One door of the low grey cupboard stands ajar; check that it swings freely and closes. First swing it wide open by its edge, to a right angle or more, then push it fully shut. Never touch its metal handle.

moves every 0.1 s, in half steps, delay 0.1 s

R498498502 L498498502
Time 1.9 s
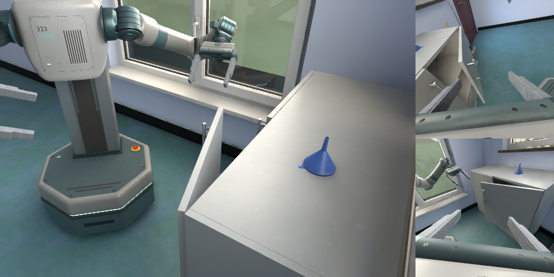C534 R392601420583542537529525408128e284620442 L501621516474554420407507536128e489628636

R496498502 L500496492496498498500
R492498504 L501496476488496495497
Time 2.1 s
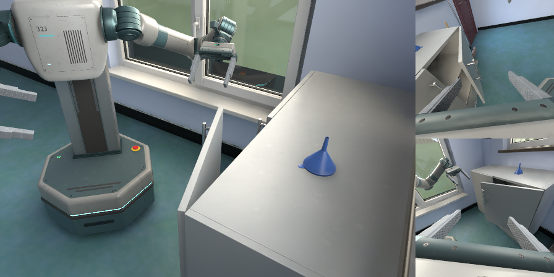C534 R392601420583542537529525408128e284620442 L501621516474554420407507535128e489628636

R488498507 L504494456477494489500
R484498509 L505492440471492487489
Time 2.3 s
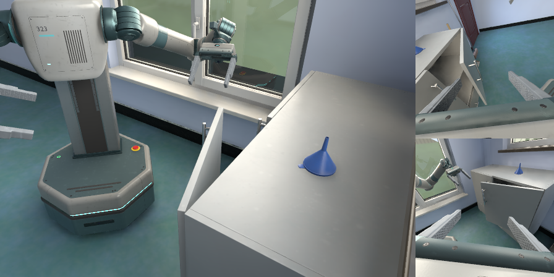C534 R392601420583542537529525408128e284620443 L501621513476552418406510534125e489629635

R483498511 L506488426465490486500
R481498513 L508484415463488484490
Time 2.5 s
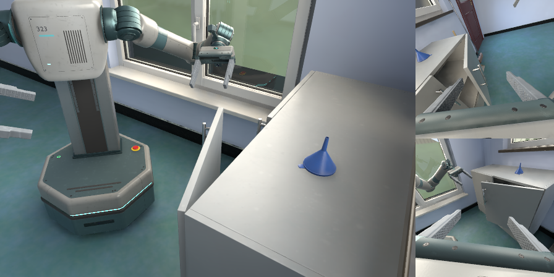C534 R390601421583542537529525408128e282621443 L502620506481543412406518529117e487636631

R479498513 L507480404461484484500
R477498515 L508476391461482484488e503556440
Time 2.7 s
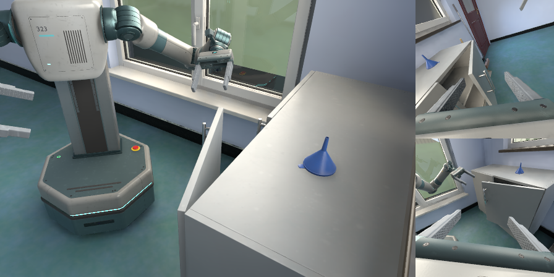C534 R389601422583542537529525408128e281621443 L503619500485536408406524525107e486639630

R473498517 L510472381465480488500e516552425
R471498518 L510468375470478492487
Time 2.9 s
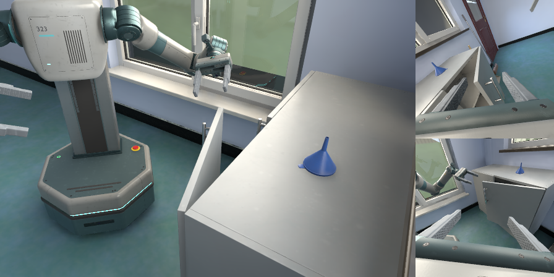C534 R387601423583542537529525408128e280621444 L504618490491525404406530517095e486644625

R469500518 L507466373478478495500
R469500520 L507466373486478501484
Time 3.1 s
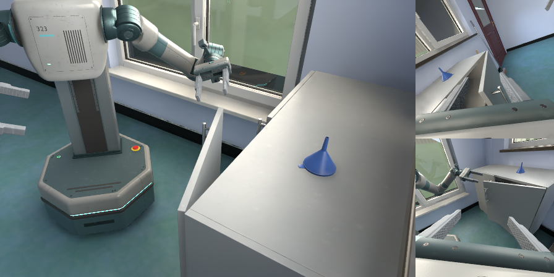C534 R384601425583542537529525408128e276622445 L505615476499516401406534506082e490650612

R467498520 L507466373500478506500
R467496520 L508470375513480511500
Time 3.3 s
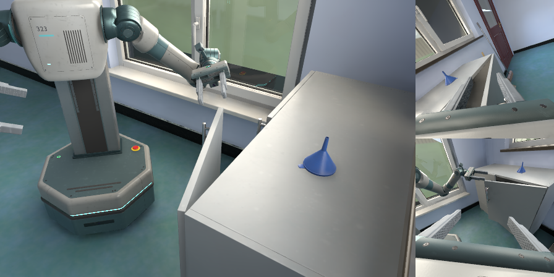C534 R382601426583542537529525408128e275622446 L505613467504514401406533501066e492652606

R467498520 L506474390525484515500
R467498522 L505480412533488516500
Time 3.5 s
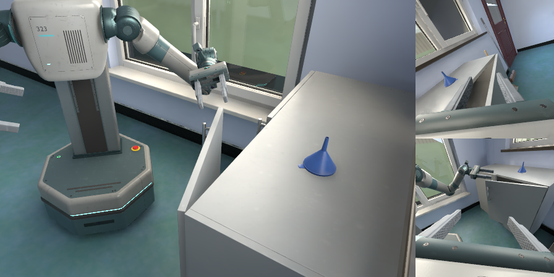C534 R380601428583542537529525408128e272623447 L505610456509518402405530497066e497653591

R467498522 L505488436539492516500
R467498522 L504496454543496516497
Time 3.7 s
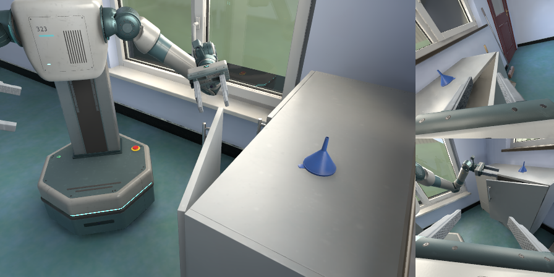C534 R377601430583542537529525408128e269623448 L506609448510528405403525497066e505647579

R467498520 L502502468543500514500
R469498520 L501504480543504514500
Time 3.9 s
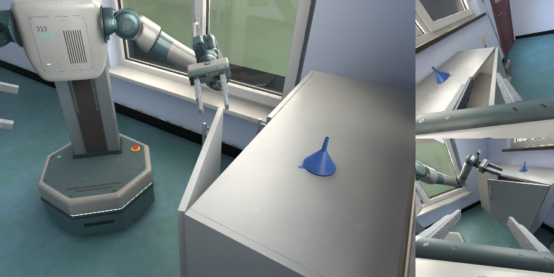C534 R374601431583542537529525407128e267624450 L506609444510541409402521499063e513638571

R473498517 L499508488543506512500
R475498517 L498508496543508512500
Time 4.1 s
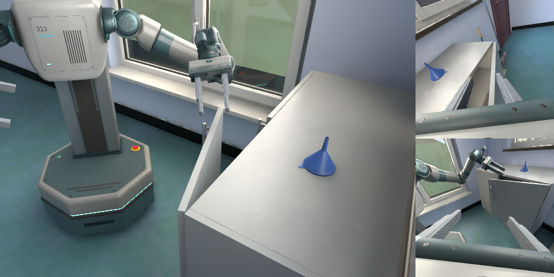C534 R371601433583542537529525407128e263624451 L506610442506555417401516504063e520623564

R477498515 L496510502543510510500
R479498513 L496512506543512510500
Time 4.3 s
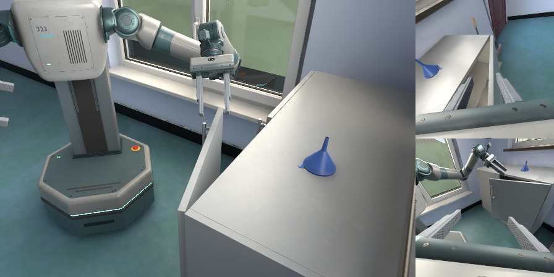C534 R370601434583542537529525408128e262624452 L506611442503563422401513507063e522620561

R481498511 L497512510541512510500
R484498509 L495512512539512510500
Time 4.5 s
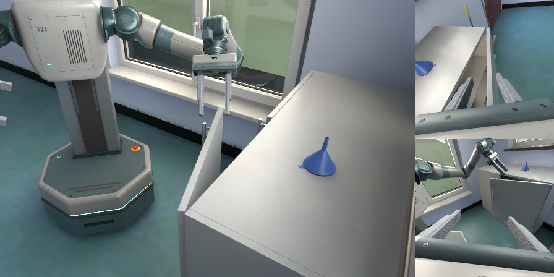C534 R368601435583542537529525408128e260625453 L506612442497575433401508513063e523613553

R486500509 L495512514534512508500
R488498509 L495510516530512506500
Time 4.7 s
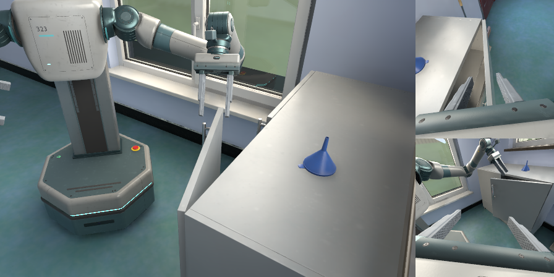C534 R367601436583542537529525408128e259625453 L506613443494580440401504516063e523611551

L497506514522510503500
R494498504
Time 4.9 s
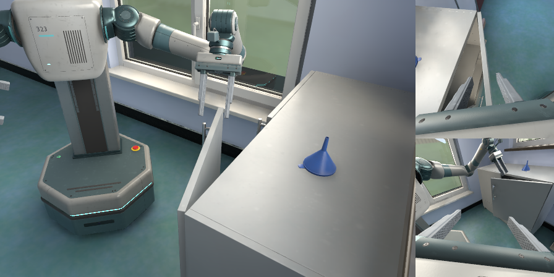C534 R366601436583542537529525408128e258625454 L505614444490585448402501520063e523610546

hold
L498498502502500500500
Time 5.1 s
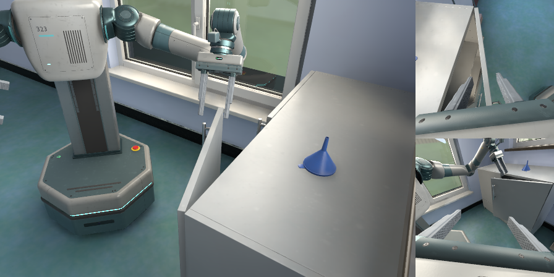C534 R366601437583542537529525408128e258625454 L505615445489586451402500522063e523609544

hold
L498498500
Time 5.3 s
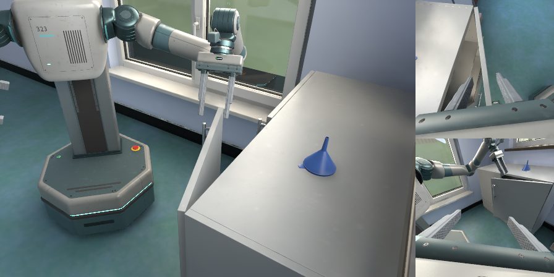C534 R366601437583542537529525408128e258625454 L505615445489587451402500522063e523609544

hold
hold
hold
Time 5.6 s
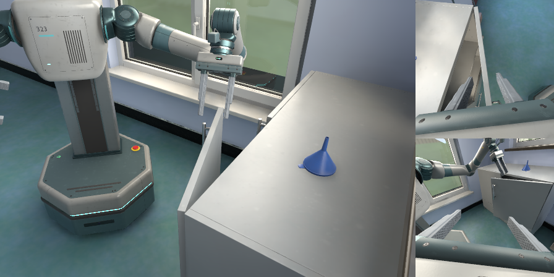C534 R366601437583542537529525408128e258625454 L505615445489587451402500522063e523609543

R498496504 L498496502
hold
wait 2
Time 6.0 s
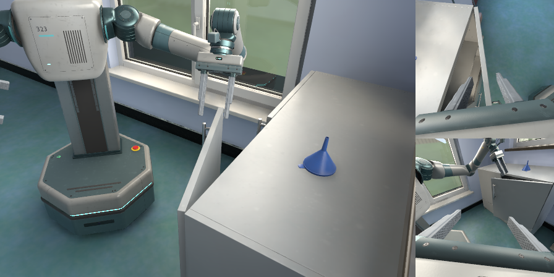C534 R366601437583542537529525408128e258625454 L505615445489587451402500522063e523609543

L498502500
L495522488
L493546474
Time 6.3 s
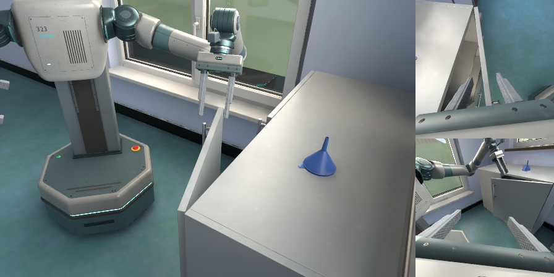C534 R366601437583542537529525408128e258625454 L505615445489587451402500522063e523609544

L490566462
L490574458
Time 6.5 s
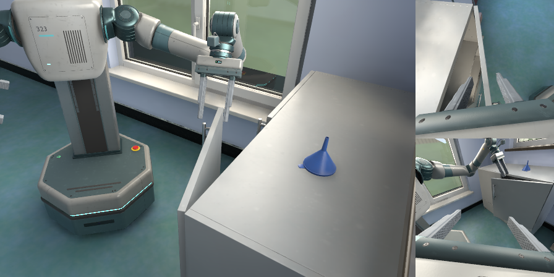C534 R366601437583542537529525408128e258625454 L505618443489587451402500522063e522610543

L490570460
L492560466
